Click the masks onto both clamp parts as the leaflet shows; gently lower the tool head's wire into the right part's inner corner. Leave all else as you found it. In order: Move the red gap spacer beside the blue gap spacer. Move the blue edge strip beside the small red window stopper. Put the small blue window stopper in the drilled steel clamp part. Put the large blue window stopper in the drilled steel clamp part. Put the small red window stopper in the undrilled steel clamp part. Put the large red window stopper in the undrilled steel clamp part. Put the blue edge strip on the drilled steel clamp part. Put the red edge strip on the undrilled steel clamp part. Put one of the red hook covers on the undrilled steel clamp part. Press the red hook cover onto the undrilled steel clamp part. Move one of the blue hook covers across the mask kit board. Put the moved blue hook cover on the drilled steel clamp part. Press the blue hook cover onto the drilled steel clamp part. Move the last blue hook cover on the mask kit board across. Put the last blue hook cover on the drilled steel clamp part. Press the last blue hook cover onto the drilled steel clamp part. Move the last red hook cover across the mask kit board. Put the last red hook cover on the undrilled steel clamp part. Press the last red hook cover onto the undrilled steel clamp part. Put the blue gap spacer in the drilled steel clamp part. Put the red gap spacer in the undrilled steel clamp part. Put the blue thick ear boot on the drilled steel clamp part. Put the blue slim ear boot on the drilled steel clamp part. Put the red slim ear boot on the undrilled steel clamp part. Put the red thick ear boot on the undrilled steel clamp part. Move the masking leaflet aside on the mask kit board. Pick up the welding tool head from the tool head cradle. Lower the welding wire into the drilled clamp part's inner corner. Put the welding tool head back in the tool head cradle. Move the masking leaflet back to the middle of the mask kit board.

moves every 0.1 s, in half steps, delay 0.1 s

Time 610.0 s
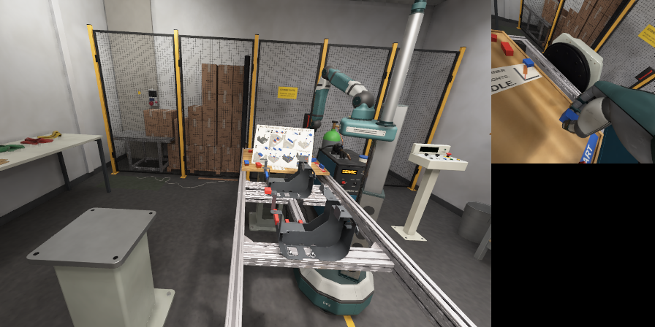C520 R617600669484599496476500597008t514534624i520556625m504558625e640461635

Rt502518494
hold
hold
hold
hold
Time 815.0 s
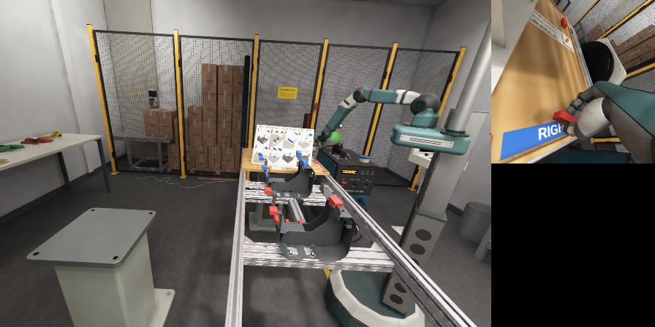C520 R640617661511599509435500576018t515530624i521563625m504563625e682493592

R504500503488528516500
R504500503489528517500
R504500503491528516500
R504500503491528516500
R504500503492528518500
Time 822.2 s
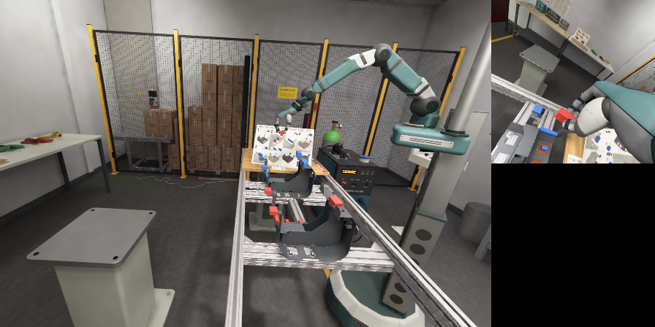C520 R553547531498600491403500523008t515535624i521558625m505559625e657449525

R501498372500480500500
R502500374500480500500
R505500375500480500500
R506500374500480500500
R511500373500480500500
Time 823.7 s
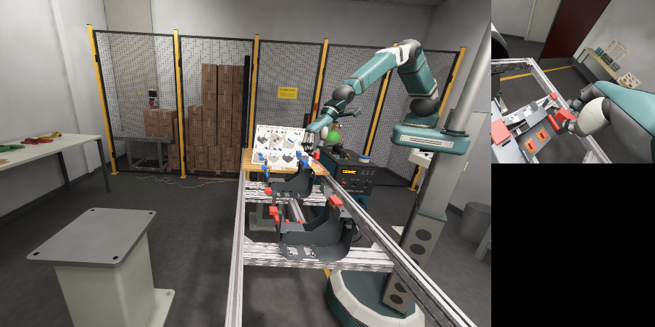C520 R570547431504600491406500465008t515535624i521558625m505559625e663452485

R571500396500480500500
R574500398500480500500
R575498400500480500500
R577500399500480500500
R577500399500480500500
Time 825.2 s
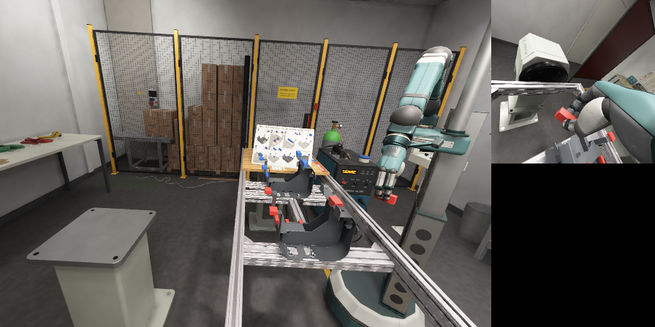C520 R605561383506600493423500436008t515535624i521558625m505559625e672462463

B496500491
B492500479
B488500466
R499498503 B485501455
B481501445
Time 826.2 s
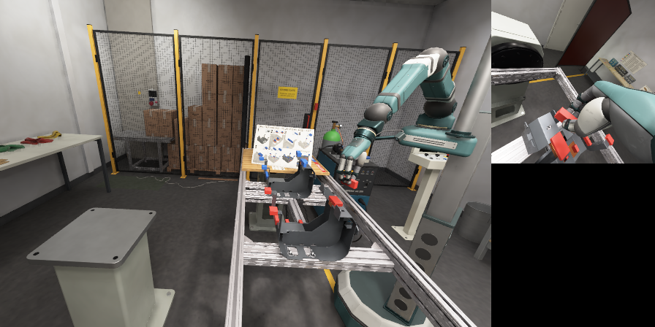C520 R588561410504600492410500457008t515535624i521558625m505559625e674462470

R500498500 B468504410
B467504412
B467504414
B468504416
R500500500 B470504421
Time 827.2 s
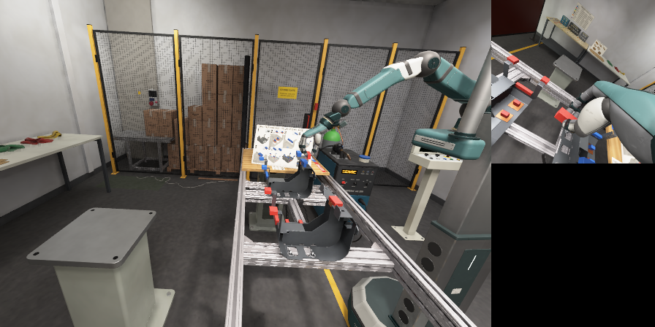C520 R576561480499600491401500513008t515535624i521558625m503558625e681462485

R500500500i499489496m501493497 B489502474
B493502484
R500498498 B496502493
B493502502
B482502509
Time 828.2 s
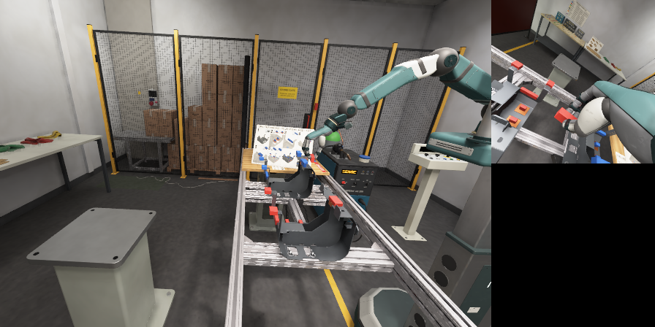C520 R577561456499600491401500515008t515535624i522558625m503558625e682462455

B441498540
B446498537
B455498531
B467498524
B481499515
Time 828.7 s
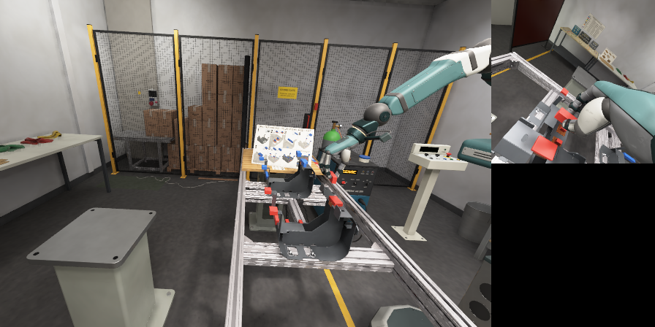C520 R580561408500600491400500504008t515535624i522558625m503558625e683462421

R500498506
hold
R500500504
hold
hold
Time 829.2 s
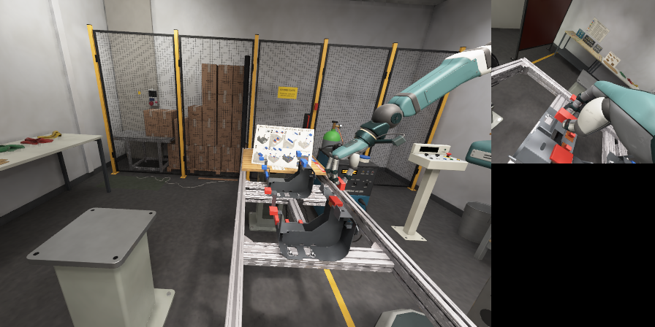C520 R580561403500600491400500502008t515535624i522558625m503558625e684462418

hold
hold
hold
hold
hold
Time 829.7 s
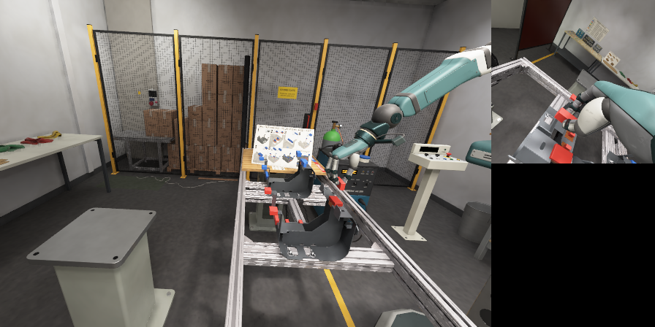C520 R580561403500600491400500502008t515535624i522558625m503558625e684462418

B500500500 E506500
E527500
E559499
E593499
E620499
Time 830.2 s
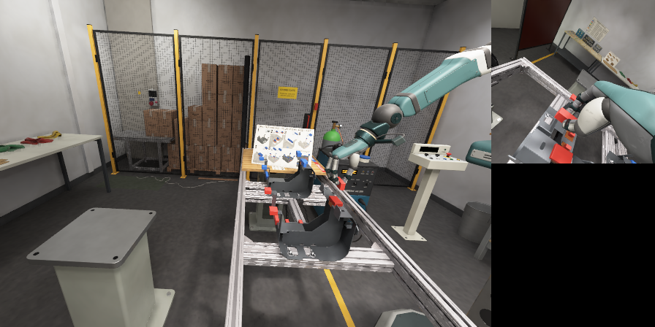C520 R580561403500600491400500502008t515535624i522558625m503558625e684462418

E632499
E630499
E613499
E582499
E547499
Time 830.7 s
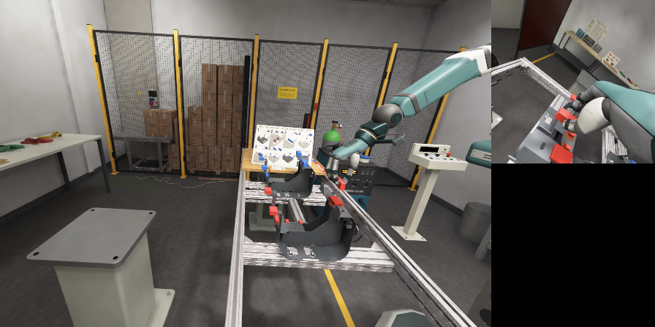C520 R580561403500600491400500502008t515535624i522558625m503558625e684462418

hold
hold
hold
hold
hold
hold
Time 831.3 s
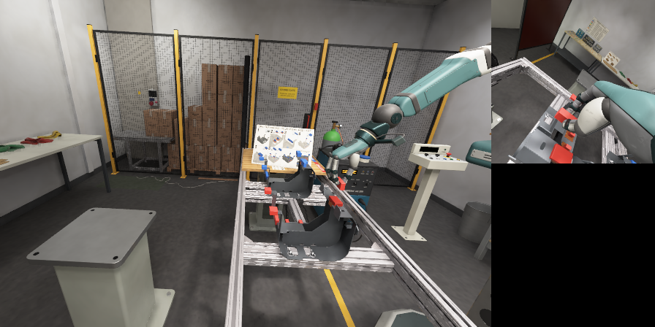C520 R580561403500600491400500502008t515535624i522558625m503558625e684462418

R505518494
R507538489498500501500
R508552487499500503500
R508552487499500503500
R507542489499500503500
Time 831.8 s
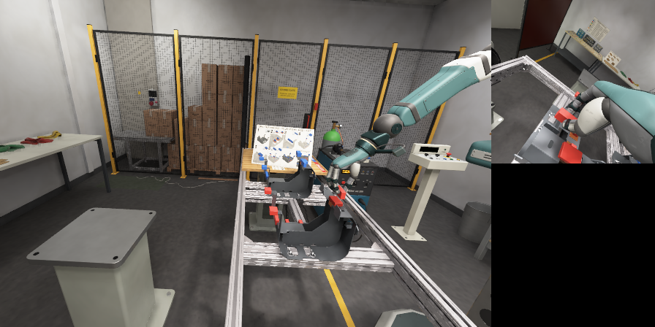C520 R582570400499599490400499502008t515535624i522558625m503558625e682466417

R506530492t501518493i499488495
R505514494
hold
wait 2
R500502500
R500506500
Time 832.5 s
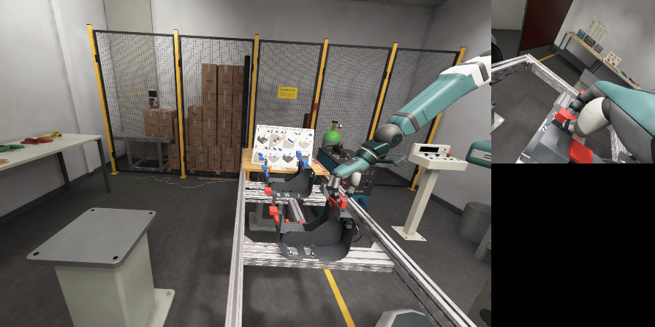C520 R582574399498599489400498502008t515535624i522558625m503558625e681468416

R500510500
R500510500
R500510500
R500508500
R500506500
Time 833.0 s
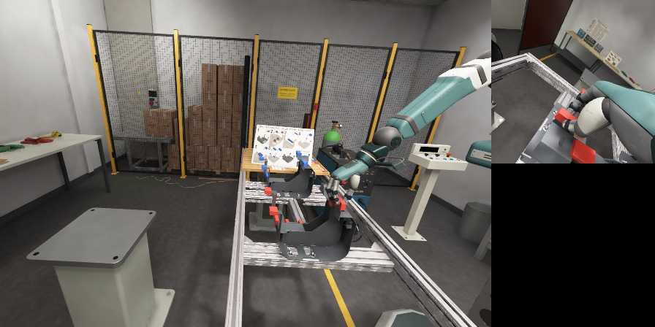C520 R582577399498599489400499502008t515535624i522558625m503558625e680470416

R500506500
R500506500
R500506500
R500508500
R502510499
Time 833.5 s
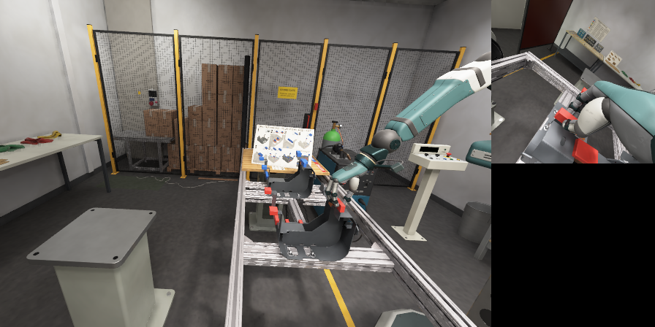C520 R582579399498599489400499502008t515535624i522558625m503558625e679472416

R503508501
R501506502
R500506500
R502506499
R502506499
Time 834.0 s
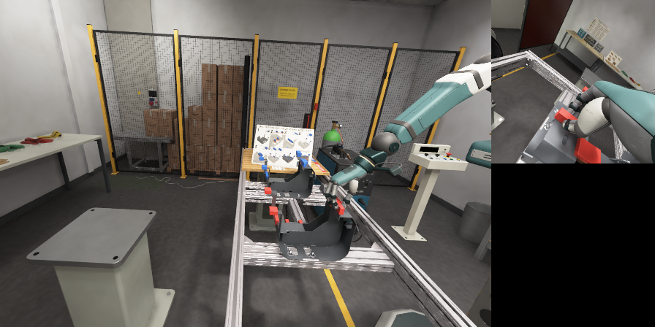C520 R582581399498599489400498502008t515535624i522558625m503558625e679473416

R500506500
R500506500
R502506499
R502508499
R503508501500500500500
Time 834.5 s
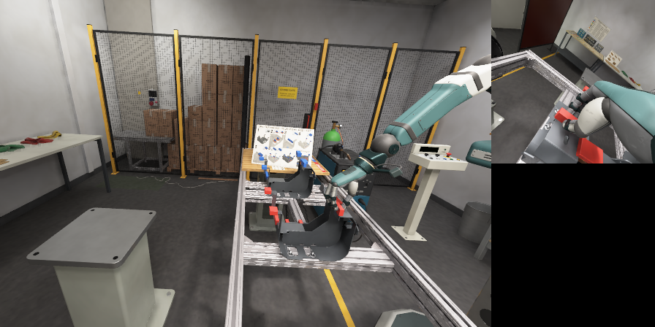C520 R582582399498599489400498502008t515535624i522558625m503558625e679474416

hold
R500500500
hold
hold
hold
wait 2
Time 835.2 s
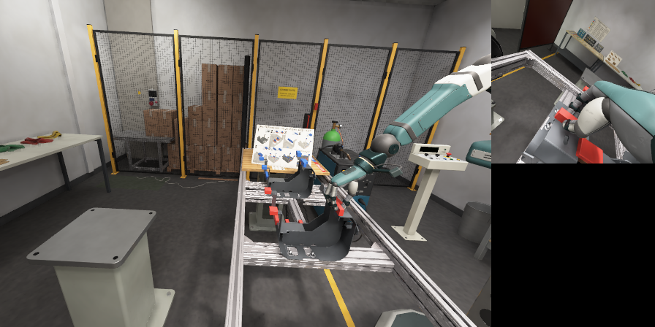C520 R582582399498599489400498502008t515535624i522558625m503558625e679474416

R502506499
R502512499
R502516499
R502518499
R502522499
hold
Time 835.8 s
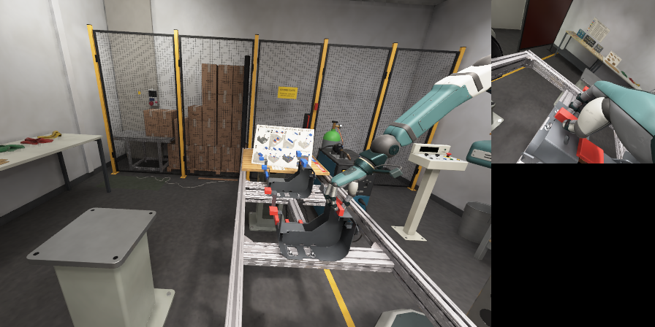C520 R582583399497599489400497502008t515535624i522557625m504558625e678474416

R503522501t502519494m501494498
R502520499
R502510499
R502502499
R502502499
R502502499
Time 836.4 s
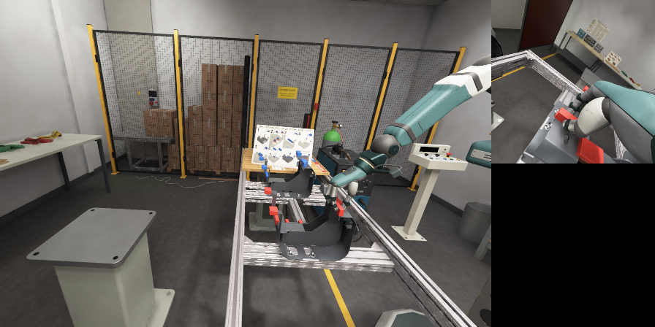C520 R582582399498599489400498502008t515535624i522558625m504558625e679474416

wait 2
Rt501510497i499494498m500496498
Rt500501500i500500501m500499500
Rt500498500i500502500m500502500
Rt500496500i500504500m500504500
Rt500493499i500507499m500508499
Rt500493500i500508500m500508500
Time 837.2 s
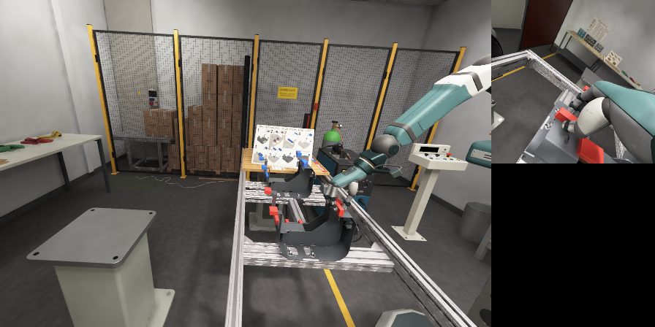C520 R582583399498599489400498502017t515531624i521562625m504563625e679474416

Rt500496500i500505500m500505500
Rm500501500
R499486503i500499500
R501460508500502500500
R503452537498508501500
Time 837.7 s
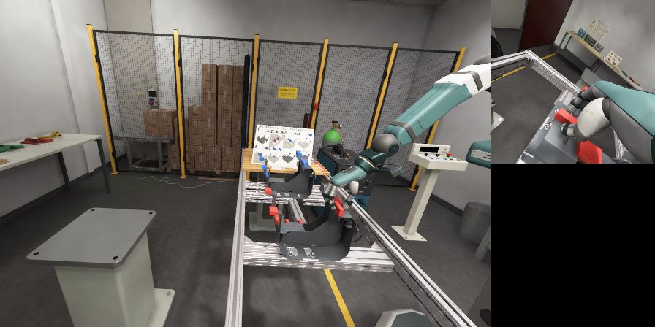C520 R582581399498599489400498502025t515527624i521567625m504567625e679473416

R506462580496518499500
R510480610495524497500
R509494621495526497500
R508500623495526497500
R510502625496526499500
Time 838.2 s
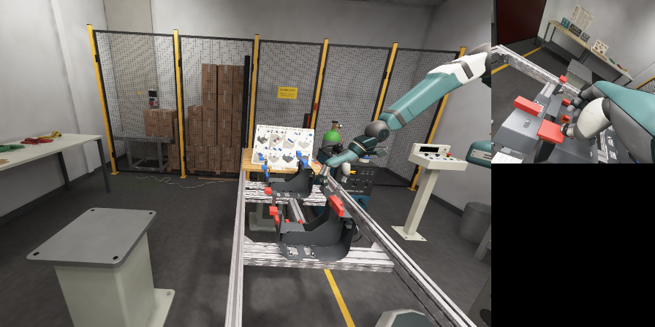C520 R584574423496599486402500521025t515527624i522566625m504567625e682465426

R513502626496528499500
R514502625496528499500
R520502624496526499500
R528502621496526499500
R536500621496528499500
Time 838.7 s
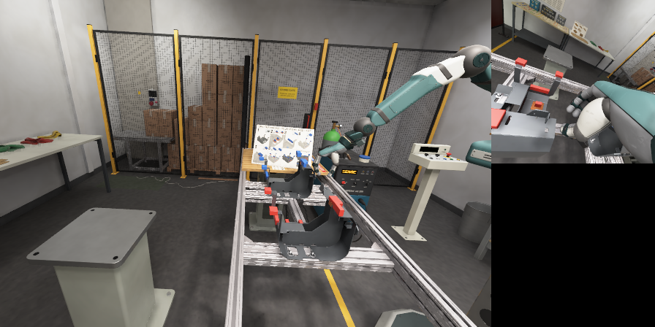C520 R589575459493598482412502547025t515527624i522566625m504567625e684464443

R542500619496528499500
R548502617496528499500
R549502617496528501500
R549502617496528501500
R551502616496528499500
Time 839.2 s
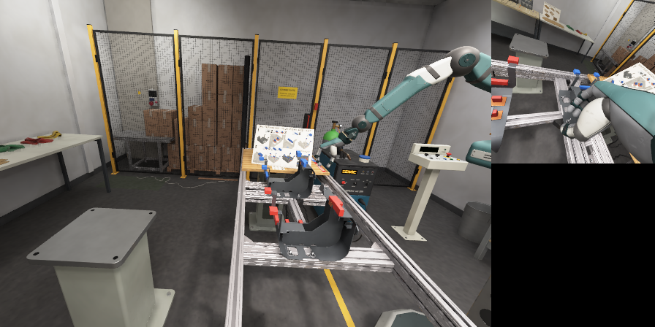C520 R601575489487597479427505568025t515527624i522566625m504567625e690463457

R557502614496528499500
R564500610496528501500
R571500604496528501500
R576500600496528501500
R581502596496528501500
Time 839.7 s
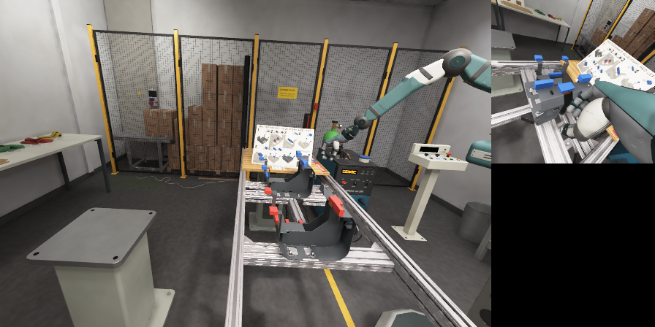C520 R615575514481596479445508583025t515527624i522566625m504567625e696462467

R583502596496528501500
R585502595496528501500
R586502592496528501500
R589502589496528501500
R592502586496528501500
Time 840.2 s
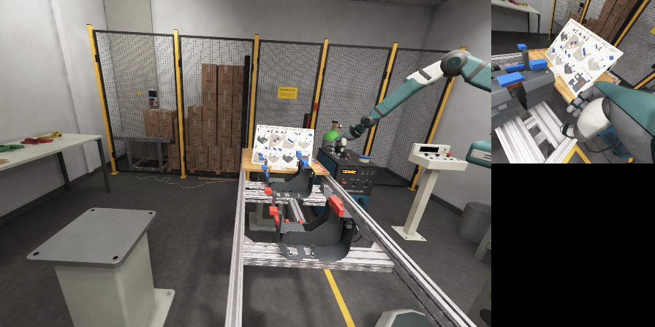C520 R640576541473594481470511595025t515527624i522566625m504567625e708461480

R599502580497528503500
R605502572497530503500
R607502567497530503500
R608500564497528503500
R610502562496528501500
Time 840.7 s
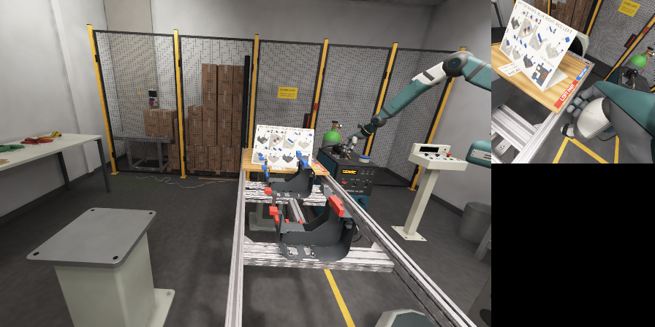C520 R663576558466593485494514599025t515527624i522566625m504567625e717460487

R609502560494528502500
R612502557497530503500
R617502551497530505500
R619502544497530503500
R620502535497528503500
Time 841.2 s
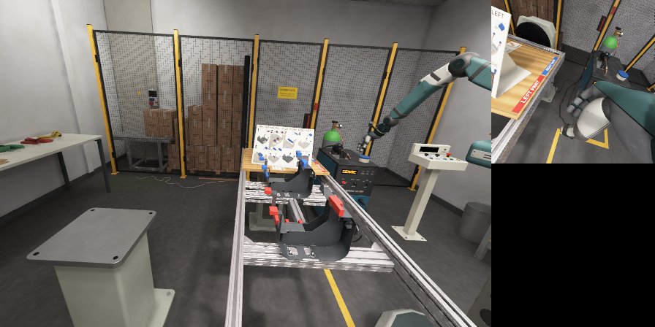C520 R693577573460591492520518596025t515527624i522566625m504567625e731459494

R622502528497528503500
R625502525497530503500
R624502526497530505500
R625502523499530504500
R625502517499530504500
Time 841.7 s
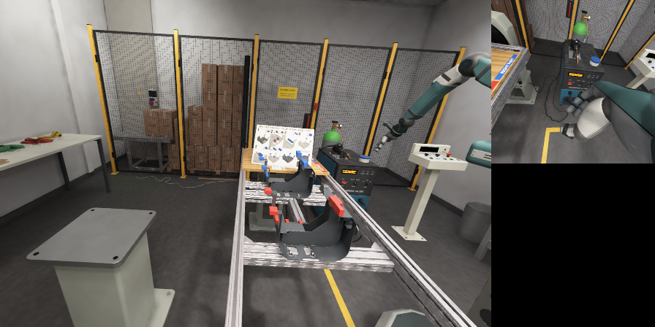C520 R728577581455589502548522585025t515527624i522566625m504567625e748457498

R625500511497530505500
R625500503497530505500
R626502494499530504500
R626504487499530504500
R625502486497530505500
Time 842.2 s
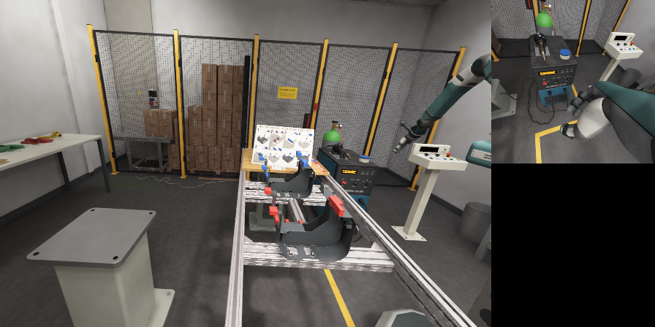C520 R757577582453587513567525570025t515527624i522566625m504567625e760456498

R625506484497530505500
R625514484499530504500
R605538486499524503500
R574572489499516503500
R544586494500510500500
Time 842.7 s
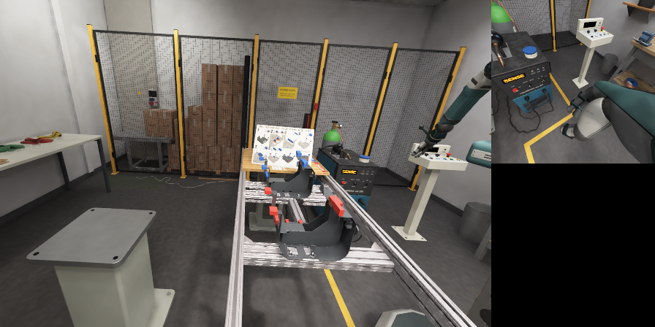C520 R788586578454586524581530550025t515527624i522566625m504567625e777462499

R520580498
R508556498
hold
R502504499
hold
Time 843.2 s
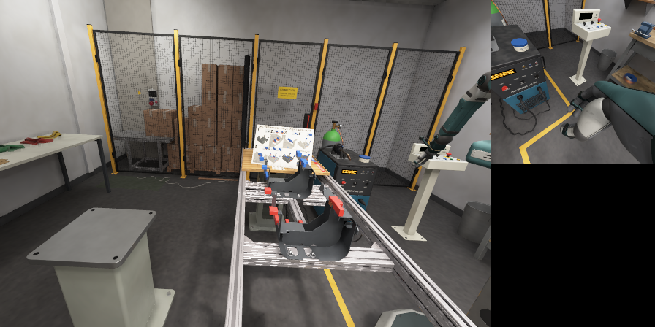C520 R790598578455586525582529549025t515527624i522566625m504567625e779471503

hold
B502500501
B508500504
B516500508
B525500512
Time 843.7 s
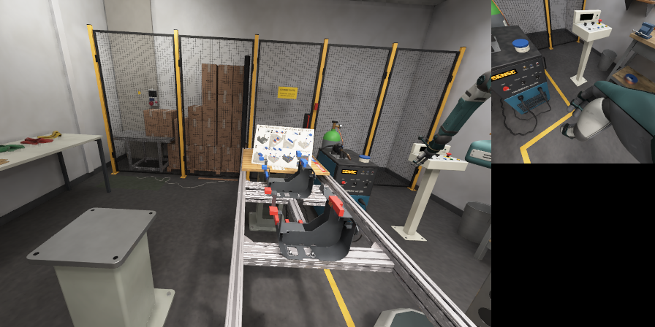C520 R788598581454585525582529550025t515527624i522566625m504567625e778471506

B534500516
B542501520
R498502501500500500500 B549501524
B555501525
B560502528
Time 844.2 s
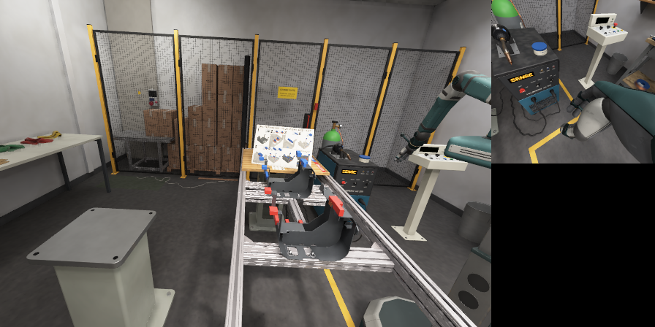C520 R770598605453585521578529556025t515527624i522566625m504567625e765471530

B564502531
R498500500 B568502531
B570502532
B571502533
B571502533
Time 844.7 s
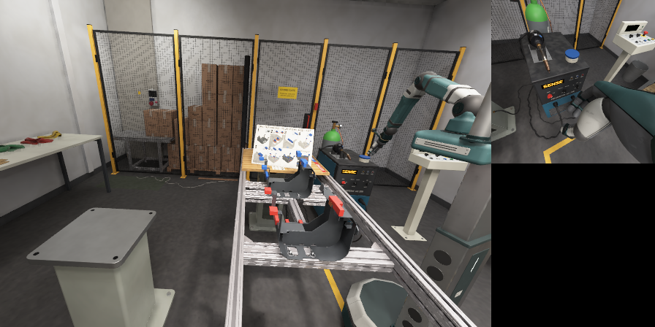C520 R741598637451585516571529564025t515527624i522566625m504567625e747471558

B569502532
B566502531
B563502530
B559502528
B553502524
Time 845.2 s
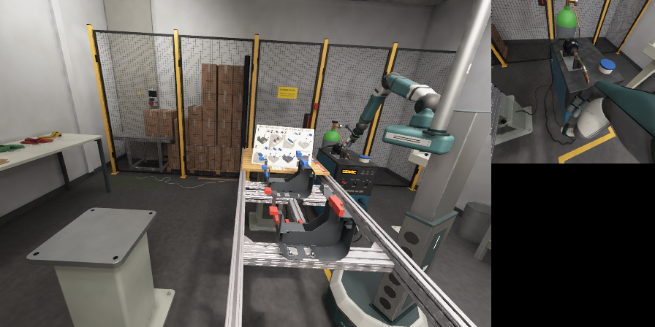C520 R702598670449585509562529573025t515527624i522566625m504567625e716471596

B546501520
B540501517
R504498498 B532501514
B523501511
B514500506
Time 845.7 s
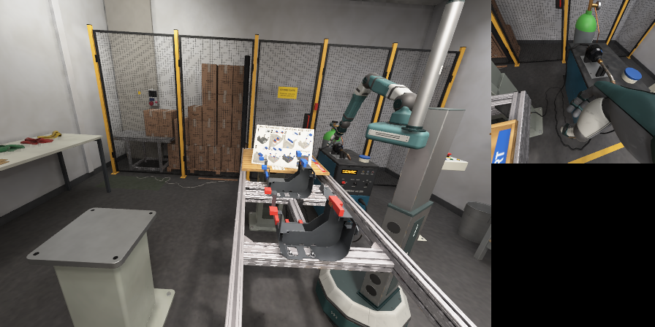C520 R681598686449586506558529576025t515527624i522566625m504567625e700471612

B507500503
B506500508
B512501520
R494502501 B521501533
B530502544
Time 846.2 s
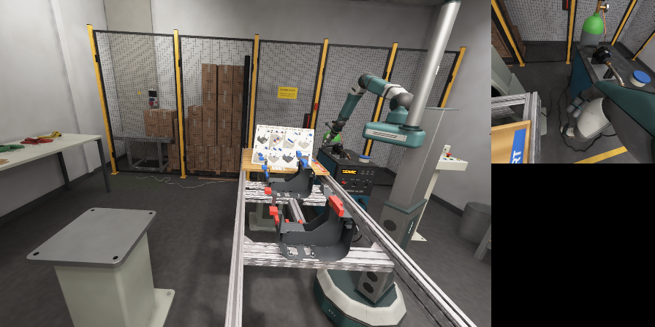C520 R672598687448585504554529579025t515527624i522566625m504567625e695471615

B538502554
R498500502 B544503562
B548503569
R496500499 B550504573
B551504574
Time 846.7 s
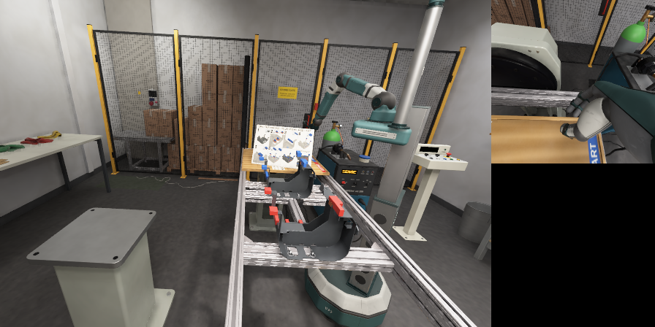C520 R613598689449585490532529590025t515527624i522566625m504567625e653471625

B550504572
B548503569
B543503562
B537502554
R503498499 B530502543
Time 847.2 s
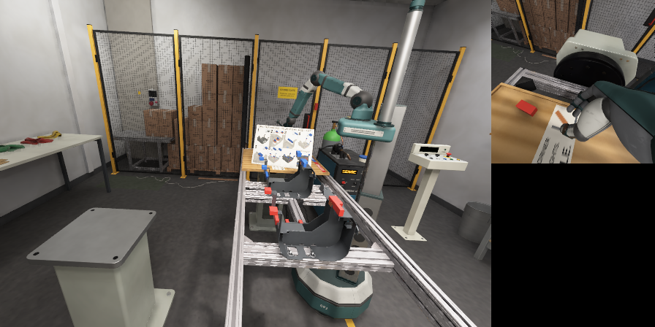C520 R559598677453585478509529595025t515527624i522566625m504567625e614471625

B521501531
B512501518
R504498501
R504498501
hold
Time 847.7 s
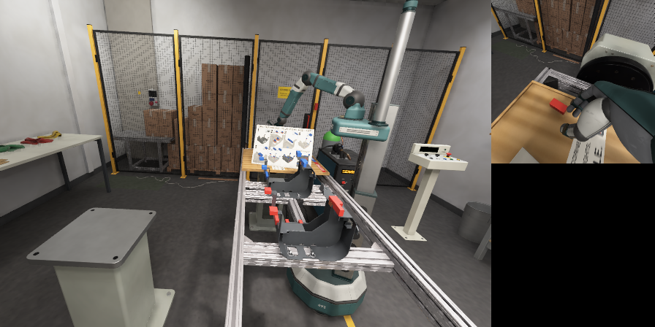C520 R547598673454586475504529596025t515527624i522566625m504567625e605471623

hold
hold
hold
hold
hold
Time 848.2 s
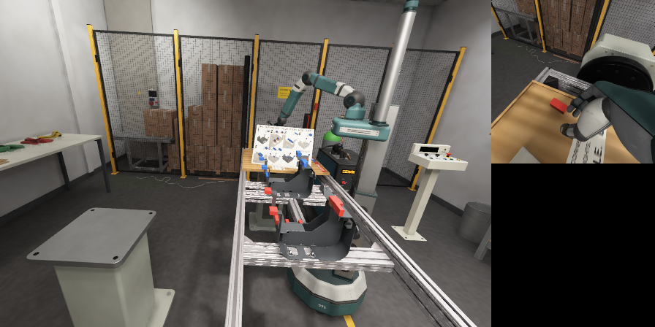C520 R547598673454585475503529596025t515527624i522566625m504567625e604471623

hold
B500500500 E496500
E480500
E454500
E422500
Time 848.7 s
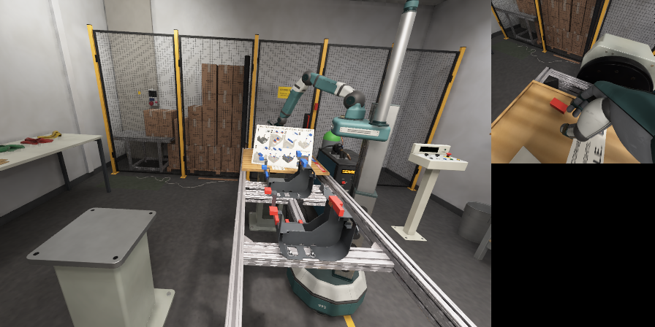C520 R547598672454585475503529596025t515527624i522566625m504567625e604471623

E392500
E367499
E350499
E341499
E341499
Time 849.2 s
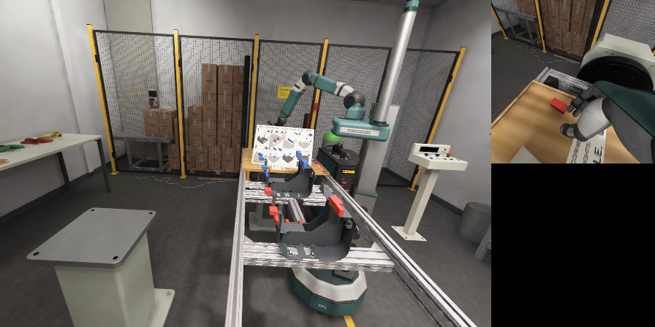C520 R547598673454585475503529596025t515527624i522566625m504567625e604471623

E350499
E368499
E394500
E425500
hold
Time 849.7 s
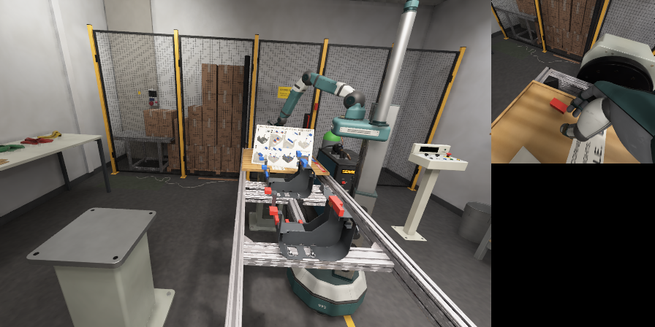C520 R547598673454585475503529596025t515527624i522566625m504567625e604471623

hold
hold
hold
hold
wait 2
R483510515t500494500i500507500m500506500
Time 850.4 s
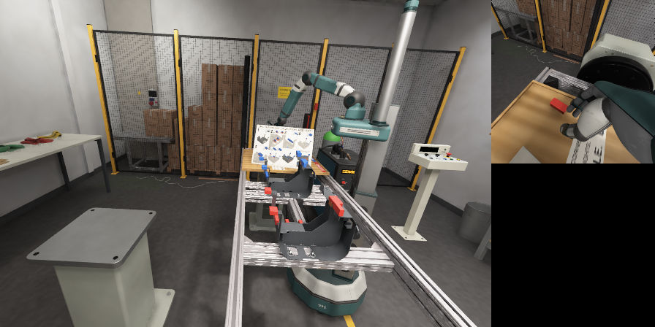C520 R547598673454585475503529596025t515527624i522566625m504567625e604471623

R465520531
R454526542
R453528544
R463522536
R477514525
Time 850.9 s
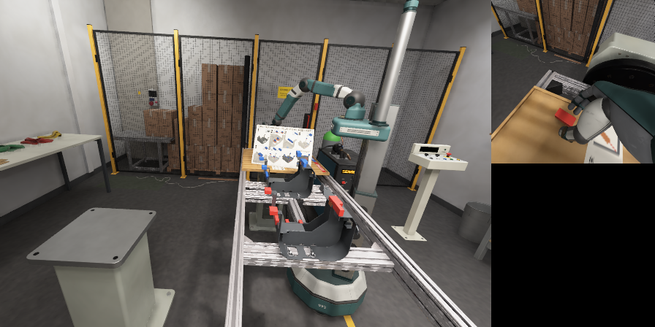C520 R537604681455585475503530595037t515521624i522573625m504573625e602482625

R488506513
hold
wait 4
R501500501
hold
hold
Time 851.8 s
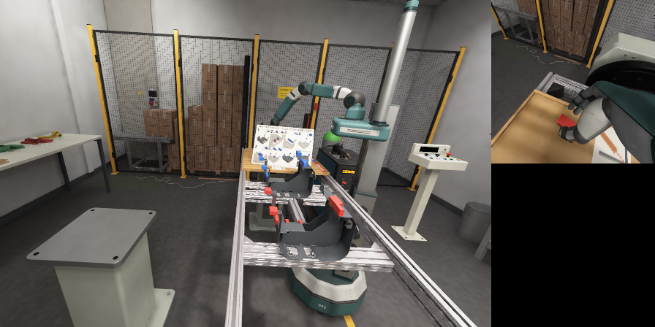C520 R535605684454585475503529596037t515521624i522573625m504573625e601487626

hold
R500508500500498500500
R500520500
R500532500
R501538499499500499500
R501534499
